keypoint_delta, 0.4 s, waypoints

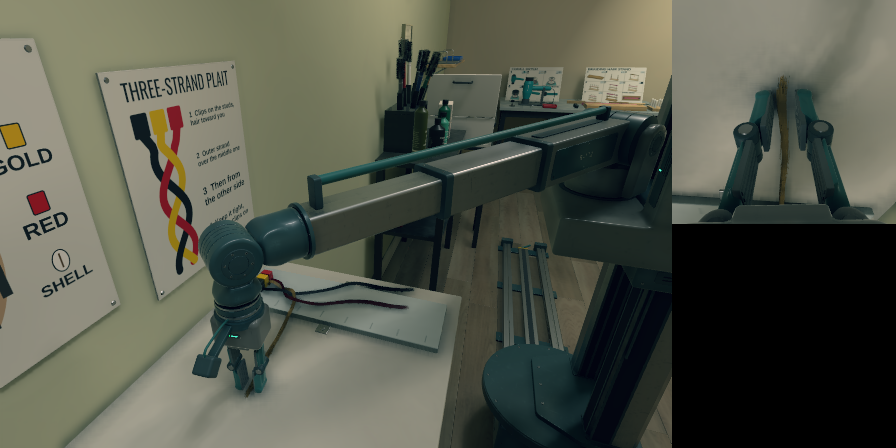R -144 474 433, 0 100 0, -98 0 20, 18. Base. Camera 1271, -1 43 90, 100 2 0

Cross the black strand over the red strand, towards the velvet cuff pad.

R523464520502500505500500494 B500500500
